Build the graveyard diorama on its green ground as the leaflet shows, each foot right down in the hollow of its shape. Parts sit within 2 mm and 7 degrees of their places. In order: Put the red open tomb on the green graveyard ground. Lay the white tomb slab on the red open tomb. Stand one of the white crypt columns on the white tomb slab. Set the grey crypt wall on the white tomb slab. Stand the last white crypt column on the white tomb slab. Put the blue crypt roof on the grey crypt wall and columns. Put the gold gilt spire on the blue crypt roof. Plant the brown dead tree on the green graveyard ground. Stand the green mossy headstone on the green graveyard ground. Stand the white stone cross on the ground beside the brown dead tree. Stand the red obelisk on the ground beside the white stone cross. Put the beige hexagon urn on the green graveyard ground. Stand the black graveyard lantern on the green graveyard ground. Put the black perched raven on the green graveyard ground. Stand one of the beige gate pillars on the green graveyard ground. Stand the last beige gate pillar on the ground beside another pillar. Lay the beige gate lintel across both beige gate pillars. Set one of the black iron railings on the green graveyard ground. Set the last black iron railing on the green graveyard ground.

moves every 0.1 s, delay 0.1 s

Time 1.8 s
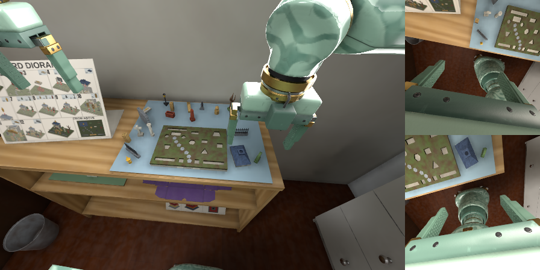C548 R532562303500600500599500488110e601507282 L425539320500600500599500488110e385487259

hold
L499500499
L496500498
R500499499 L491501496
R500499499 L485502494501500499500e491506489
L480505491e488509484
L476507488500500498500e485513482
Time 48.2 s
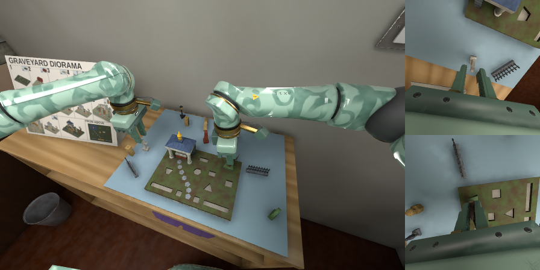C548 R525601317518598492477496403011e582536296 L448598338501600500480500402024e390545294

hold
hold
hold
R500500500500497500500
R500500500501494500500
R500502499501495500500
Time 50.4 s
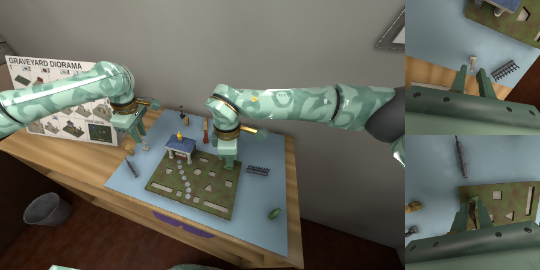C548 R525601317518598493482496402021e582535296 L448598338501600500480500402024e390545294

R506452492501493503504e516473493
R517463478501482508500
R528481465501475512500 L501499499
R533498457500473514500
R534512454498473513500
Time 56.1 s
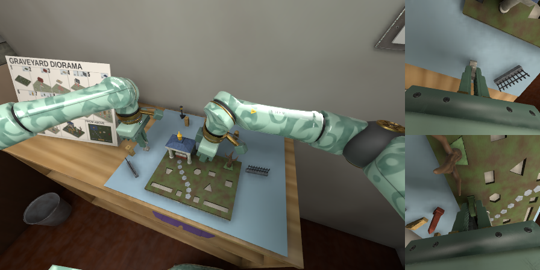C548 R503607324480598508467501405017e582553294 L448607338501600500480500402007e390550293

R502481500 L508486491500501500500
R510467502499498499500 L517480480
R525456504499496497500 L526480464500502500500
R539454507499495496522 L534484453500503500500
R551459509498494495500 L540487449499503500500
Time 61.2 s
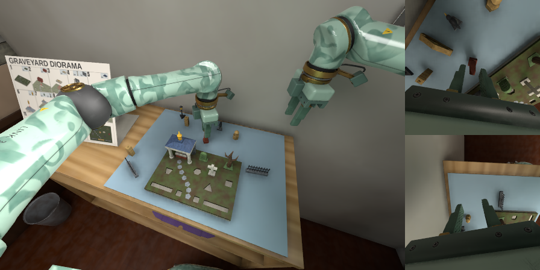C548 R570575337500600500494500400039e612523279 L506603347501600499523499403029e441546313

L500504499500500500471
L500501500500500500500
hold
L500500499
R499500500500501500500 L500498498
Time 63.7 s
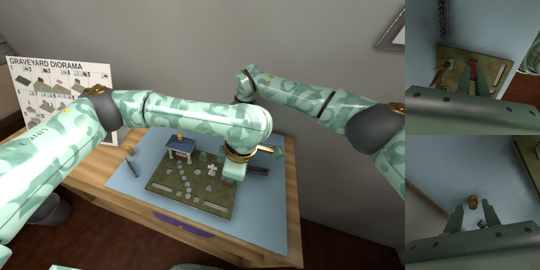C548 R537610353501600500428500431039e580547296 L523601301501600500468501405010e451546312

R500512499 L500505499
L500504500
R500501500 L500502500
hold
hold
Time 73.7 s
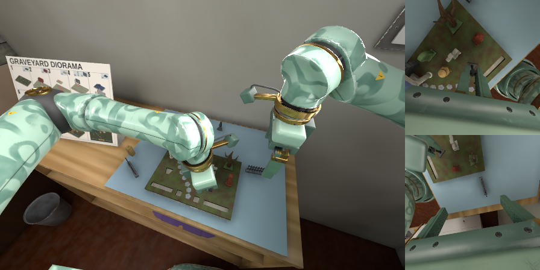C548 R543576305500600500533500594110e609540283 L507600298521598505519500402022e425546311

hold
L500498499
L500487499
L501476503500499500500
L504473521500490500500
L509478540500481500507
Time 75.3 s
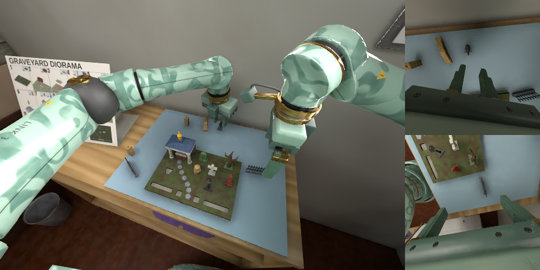C548 R543575305500600500533500594110e609539283 L520597357514598516582498442029e449542313

L503511514501492500500
hold
hold
hold
hold
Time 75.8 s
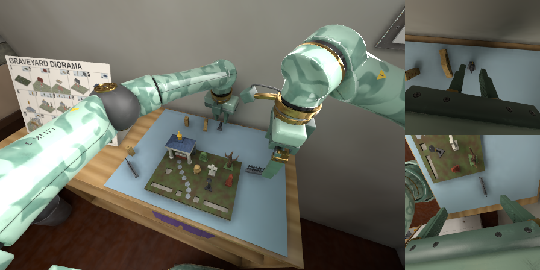C548 R543575305500600500533500594110e608539283 L522602365511598518589499454029e457544312

hold
L500511499501502500500
L500521499501503500500
L500523499500503500500
L500517499
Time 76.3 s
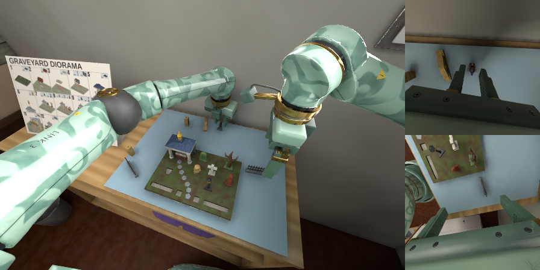C548 R543575305500600500533500594110e609540283 L522608365512598519587499451029e457547311

L500510499
L500504499500500500471
hold
hold
hold
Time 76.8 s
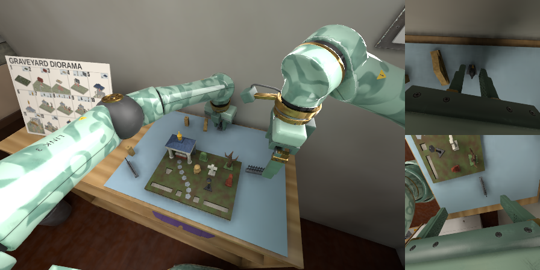C548 R543575305500600500533500594110e609539283 L522612365512598518587499451029e458550311

hold
hold
L500498499500501500500
L502492494500506500500
L507486486500514500500
L515486472500526500500
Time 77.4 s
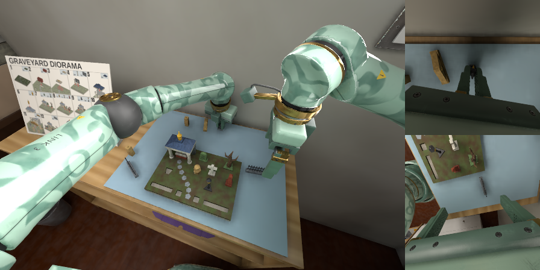C548 R543575305500600500533500594110e608540283 L522610363513598518584499446011e457549311

L520492461500534500500
L516503466500529500500
L509511480500519500500
L504511492499509500500
hold
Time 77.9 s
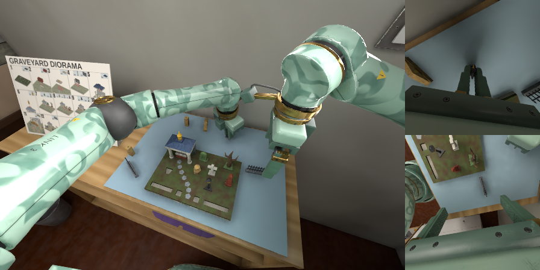C548 R543575305500600500533500594110e609540283 L529610349519597511552499415011e454551311

hold
L500499499
hold
L500501499
L499503499499500500500
L499504499
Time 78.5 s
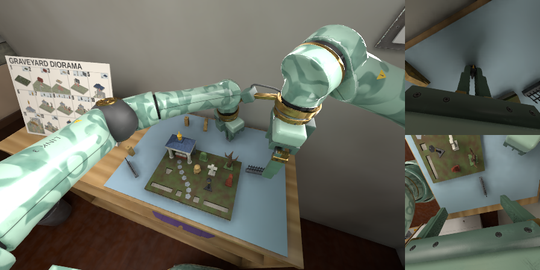C548 R543575305500600500533500594110e608540283 L530611349520598510552499414011e454552311

hold
L500501500
Le502496501
hold
hold
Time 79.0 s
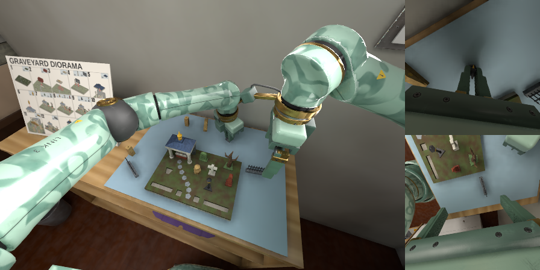C548 R543575305500600500533500594110e609540283 L530612349520598510552498414011e454552311

L500500500500499500510
hold
L500500500500500500500
hold
L500497499
L497488499500502500500
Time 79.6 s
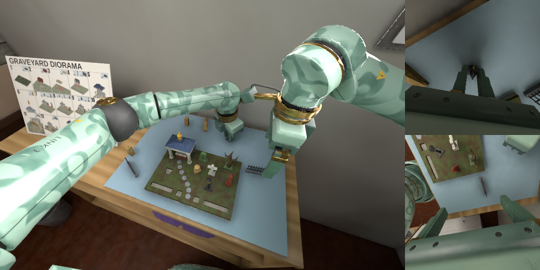C548 R543575305500600500533500594110e608540283 L529612349520598510552498415021e454552311

R499499501501499500460 L491476499500505500500
R497499508501493500460 L475468499500510500500
R494500519500486500460 L460465499500514500512
R489505534500480500460 L446470501500517500500
R485511546500475500471 L440478501500517500500
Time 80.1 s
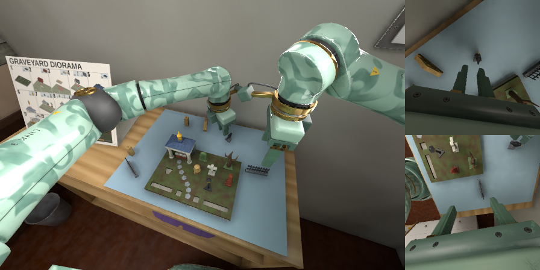C548 R541575310500600500520500598043e605538286 L518598349521597507538499407033e438545313

R484516552500474500500 L437485500500517500500
R484520553501475500500 L436490498499517501500
R485526551501476500500 L435494494499517501500
R485530549501476500500 L435497491499517500500
R487536543501478500500 L436500487500517500500
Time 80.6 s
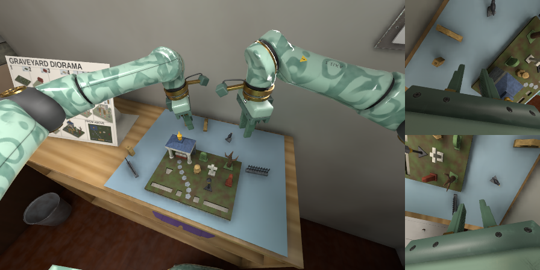C548 R534585334500600499480501598029e592537293 L488592349522597502511500401033e415545309

R489539535502480500500 L437502482500516500500
R493536523502485500500 L438504478500517501500
R496527512501490501500 L439506476499517501500
R499514504 L441509475499518500500
R500505501501499500500 L444512475499518500500
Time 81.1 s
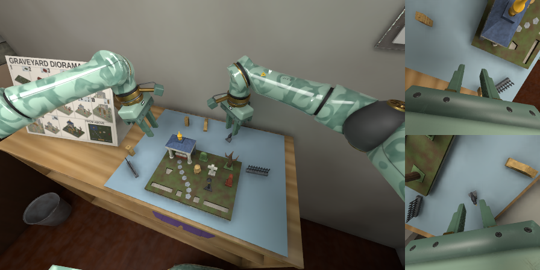C548 R530602350500600499451501587029e578544297 L456593340522597497482501402033e390546294

L455513481500516500500
L469513488500513500500
L484508494499508501500
hold
hold
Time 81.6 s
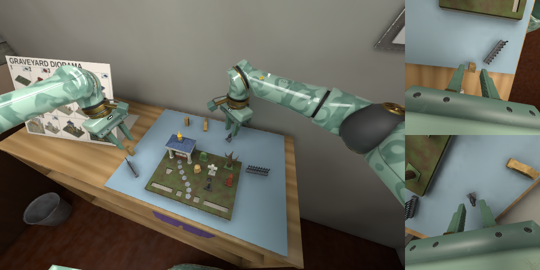C548 R530603350500600500450500587029e578545297 L436599332521597491458501409033e379547281

hold
R500510499500499500500
R499521499
R499523499
R500517499
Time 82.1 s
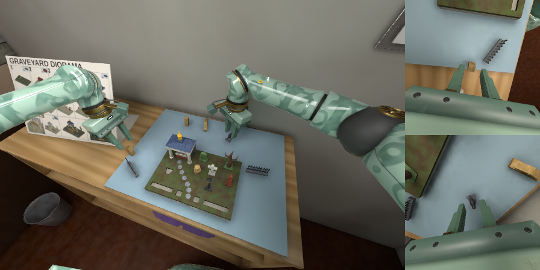C548 R530609350500600500449500586029e577549296 L436599332520597491458500409033e379547281

R500509499
R500504500500500500471
hold
hold
hold
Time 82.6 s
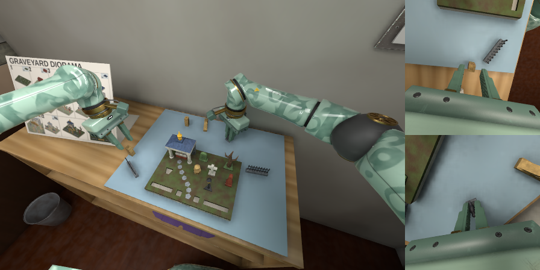C548 R530613350500600500449500586011e577550296 L436599332520597491458500409033e379547281

R500498499500498500500
R499491498500491500500
R496482495500481500500
R490473488500467500500
R484469481500455500500e504481501
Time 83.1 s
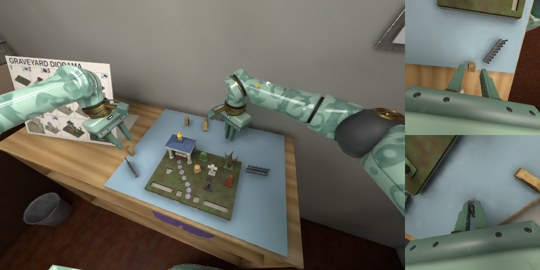C548 R529608349500600500434500575011e577547296 L436599332520597491458500409033e379547281

R480469475500449500500
R478473473500448500500
R476475471499448500500
R475477471499448500500
R474480472499448500500
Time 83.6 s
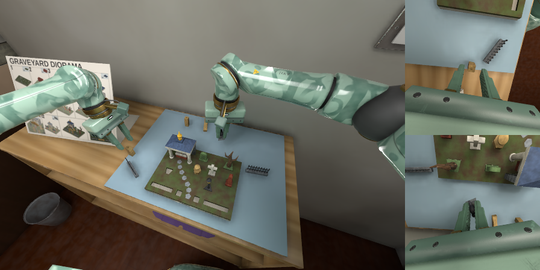C548 R517593336500600500400500493011e578537297 L436599332520597491458500409033e379547281

R472482473500448500500
R470485475500448501500
R468487477500448500500
R466491480499448500500
R465494483499448500500
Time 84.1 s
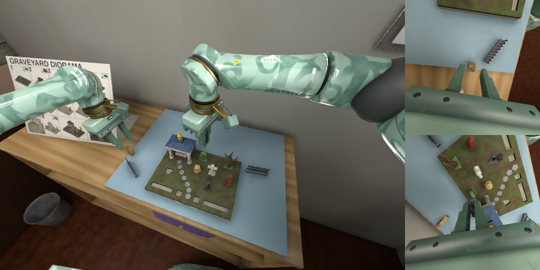C548 R502585323500600501447501415011e570527298 L436599332520597491458500409033e379547281

R464499485500448501500
R464504487500448501500e468501500
R465510489500448500500
R467518490500448500500 L500500500
R470530490500449501500
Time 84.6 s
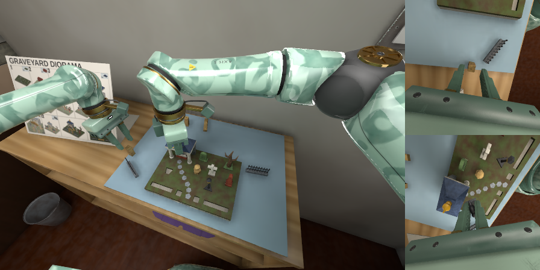C548 R483587316500600500537500407011e554524298 L436599332520597491458500409033e379547281

R475540491500451501500
R484540494500463501500
R493533496501477501500
R498519498501489500500
R500507499
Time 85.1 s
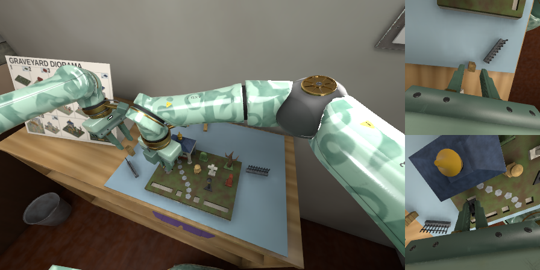C548 R474606313500600500586500450011e542533297 L436599332520597491458500409033e379547281

R500501499500500500500
hold
L500501499
R500500500 L500511499
R500502500 L500521500
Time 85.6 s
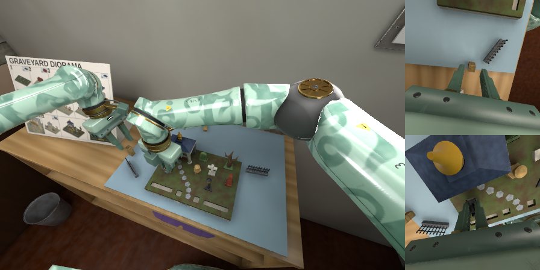C548 R474607313500600500587500450011e542534297 L436601332520598491458500409033e379548281

R500505500 L501523500
R501506500 L500517500
R501505499 L500509499
R500503499 L500504499
R500502500
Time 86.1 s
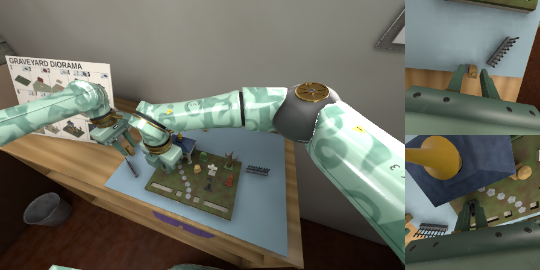C548 R474609313500600500587500450011e542535297 L436608332520597491458500409033e379551281

hold
hold
R500500500500500500510 L500499500501500500467
hold
hold
hold
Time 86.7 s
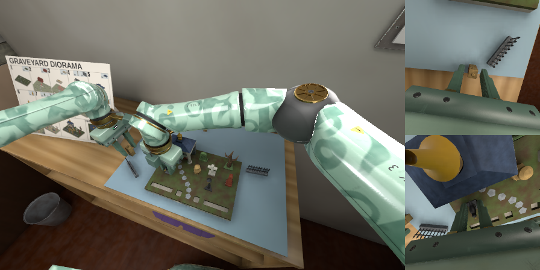C548 R474609313500600500587500450021e542536297 L436609332520598492458501409033e379551281

hold
hold
hold
hold
R501492499500501500500
R502479499500502500500
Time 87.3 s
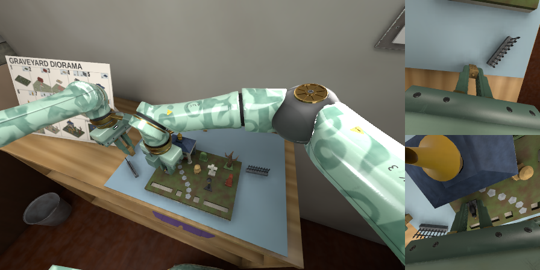C548 R474609313500600500587500450021e542536297 L436609332520598491458501409015e379551281

R511464498500507500500 L503493497
R525453495500515500500e530472504 L508482494
R540451493500521500500e544473504 L520474486500499500500
R552457492500524500500 L536471475499498500500
R561466490500525500500 L548475467499497500500
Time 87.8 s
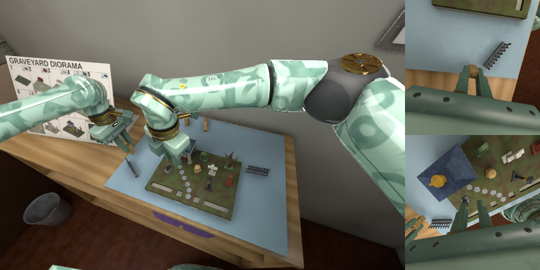C548 R483591312499600501576501435021e553525298 L440603330521598492458501409015e379549281

R565473489499525500500 L554480463
R566479489499525499500 L556487461500498499500
R567483489499526499500 L556491460500497499500
R568486489499526499500 L557496460499497500500
R570489488499526499500 L558499460499498500500
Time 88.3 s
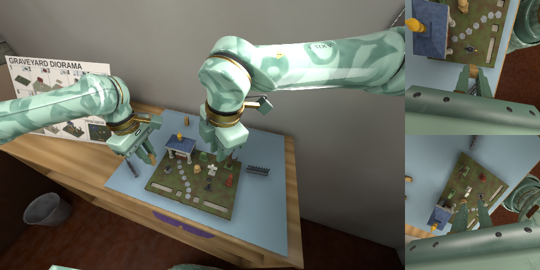C548 R515578307499600501540501409021e586517293 L466593311521597493463501407015e387547291

R570493488499527500500 L557505461499498499500
R569496488499529500500 L554511462500497499500
R560499490499528499500 L545517467
R546502492499524499500 L529521479500498499500
R528503495499517499500 L514519490
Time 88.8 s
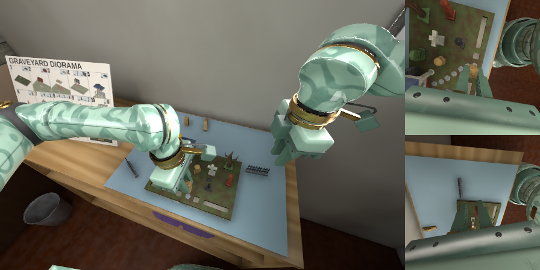C548 R549574301499600501493501400021e616518273 L494597292521598493467500406015e411551306

hold
R503500499500502499500 L501502499500500500500
hold
hold
R500500500
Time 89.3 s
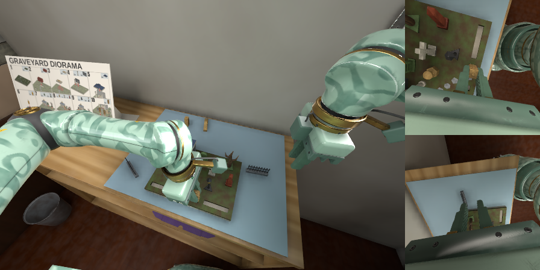C548 R557575299499600500478500402021e622519268 L498602289522597493468500405015e415555307

hold
R499500500 L499500501
R499500500
hold
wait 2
L499502499
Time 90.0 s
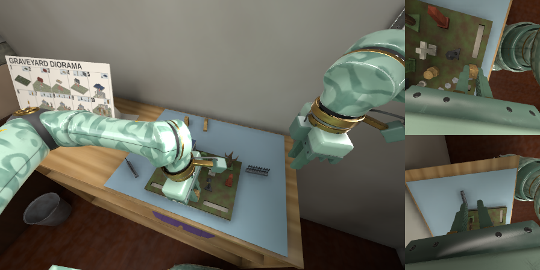C548 R557575300500600500478500402021e622519268 L498602289522597493468500405015e415555307

L499504499
L499505499500500501500
L500505500
L500505500
L500505500
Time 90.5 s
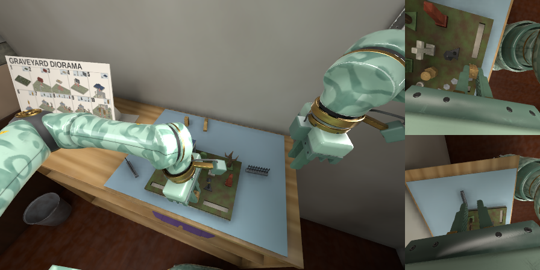C548 R557575300500600500478500402021e621519268 L497605289521597492468499405015e415556306

hold
L500501500
hold
hold
L500501500500500500510
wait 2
